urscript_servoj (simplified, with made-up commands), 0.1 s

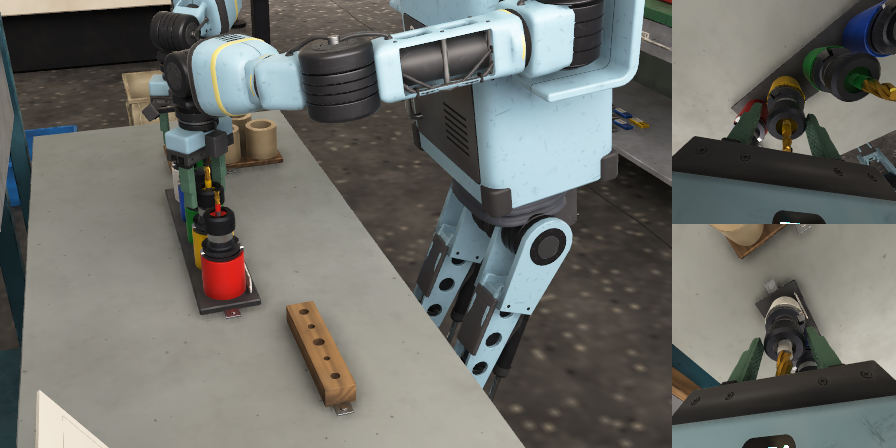R joints 97 45 -101 93 -94 76 -25, 492 -268 142, 1 0 -100, -96 29 -1, 60. L joints 94 7 -98 72 -93 80 -165, 497 0 148, 0 0 -100, -78 -63 0, 61. Torso joints 506. Base. Camera 649 1184 727, -27 -84 -48, -95 31 0
right: servoj([1.6853, 0.7938, -1.7691, 1.6199, -1.6400, 1.3252, -0.4412])
right: rq_move(115)
left: servoj([1.6480, 0.1241, -1.7028, 1.2639, -1.6241, 1.4027, -2.8777])
left: rq_move(114)
set_torso([0.506])
set_base([0.000, 0.000, 0.0000])

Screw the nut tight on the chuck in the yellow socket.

right: servoj([1.7013, 0.7944, -1.7907, 1.6218, -1.6291, 1.3098, -0.9305])
left: servoj([1.6440, 0.1287, -1.6942, 1.2720, -1.6321, 1.4068, -2.4375])
set_base([0.000, 0.000, 0.0001])
